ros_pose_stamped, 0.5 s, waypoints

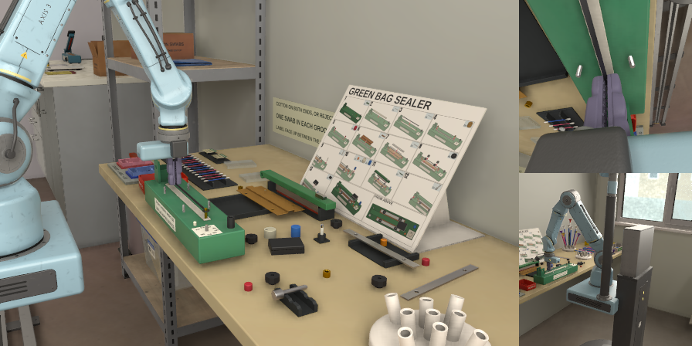R 420 90 83, 0 1 -100, -100 1 0, 3. Base. Camera 79 -977 417, 44 85 -28, 89 -46 0
pose: {position: {x: 0.4196, y: 0.0904, z: 0.0828}, orientation: {x: -0.703, y: 0.712, z: 0.004, w: 0.004}}
gripper: {position: 0.0025}
base: {forward: 0.0000, left: 0.0000, turn_left: 0.000}

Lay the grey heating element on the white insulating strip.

pose: {position: {x: 0.4196, y: 0.0904, z: 0.0711}, orientation: {x: -0.703, y: 0.711, z: 0.004, w: 0.004}}
gripper: {position: 0.0000}
